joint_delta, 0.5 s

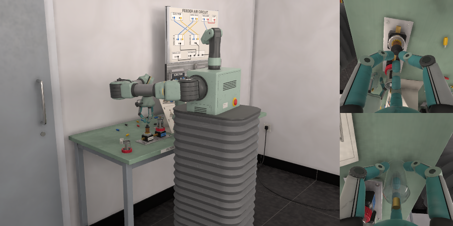R joints 69 42 -91 131 -147 108 85, 349 -164 21, 0 0 -100, -87 50 0, 32, tips 0 -24 146, 21 12 146, -21 12 146. L joints 87 19 -88 105 -130 112 80, 449 33 133, 0 0 -100, 86 50 0, 11, tips 0 14 146, 12 -7 146, -11 -7 147. Torso joints 379. Base. Camera -776 1480 632, 57 -79 -23, -81 -59 0

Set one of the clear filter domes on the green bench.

R499499500500500500500501t500498500i501501500m499501500 L486501493498490489503501t500500500i500500500m500500500 B500500500
